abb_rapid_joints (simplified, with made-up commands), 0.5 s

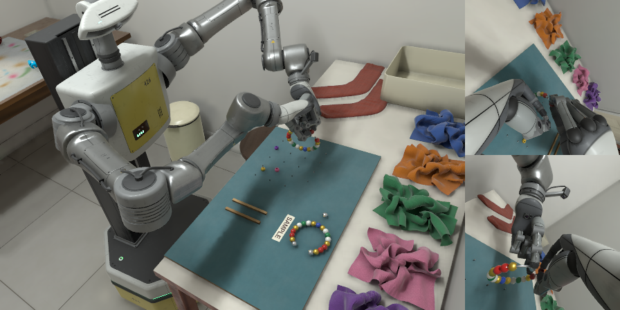R joints 86 44 -80 116 28 -45 54, 651 90 136, 49 19 -85, 41 81 41, 0, tips 18 40 122, 19 63 123, 7 48 68, -11 46 60. L joints 103 76 -105 126 95 -17 138, 613 98 139, 0 -98 -21, -59 -17 79, 1, tips 17 -38 134, 17 -63 135, 7 -49 68, -11 -47 60. Torso joints 511. Camera 888 -717 786, -41 64 -65, 89 45 -11
T_ROB_R: MoveAbsJ [85.8,44.3,-79.8,116.3,28.4,-45.3,54.4], v10, fine, tool0;
T_ROB_R: g_MoveTo 0.0;
T_ROB_R: Set_thumb [17.9,39.7,122.0];
T_ROB_R: Set_index [19.1,63.0,123.0];
T_ROB_R: Set_middle [7.3,47.9,68.0];
T_ROB_R: Set_ring [-10.7,45.7,60.0];
T_ROB_L: MoveAbsJ [103.1,76.1,-105.4,126.3,94.7,-17.0,138.2], v10, fine, tool0;
T_ROB_L: g_MoveTo 1.4;
T_ROB_L: Set_thumb [16.6,-38.3,133.9];
T_ROB_L: Set_index [17.1,-62.8,135.1];
T_ROB_L: Set_middle [7.1,-49.1,67.5];
T_ROB_L: Set_ring [-11.1,-46.9,60.4];
Set_torso [510.7];

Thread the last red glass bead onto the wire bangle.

T_ROB_R: MoveAbsJ [84.2,43.0,-80.0,114.5,27.0,-44.9,54.4], v40, fine, tool0;
T_ROB_R: Set_thumb [18.2,46.1,119.5];
T_ROB_R: Set_index [20.5,56.3,120.1];
T_ROB_R: Set_middle [7.3,47.9,67.9];
T_ROB_R: Set_ring [-10.7,45.8,60.0];
T_ROB_L: g_MoveTo 0.0;
T_ROB_L: Set_thumb [23.6,-52.7,129.0];
T_ROB_L: Set_index [20.0,-46.2,128.4];
T_ROB_L: Set_middle [7.0,-49.2,67.5];
T_ROB_L: Set_ring [-11.1,-47.0,60.4];
